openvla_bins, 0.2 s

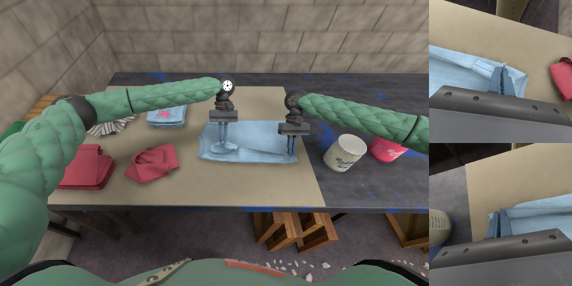R 322 36 785, 0 98 22, -100 0 1, 3. L 35 -15 767, 0 98 22, -100 0 0, 4. Base. Head 0 52. Camera 1518, 0 -61 -79

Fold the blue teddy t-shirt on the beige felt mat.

128 127 134 117 128 128 12 128 127 144 117 128 128 12 128 128 128 128 128
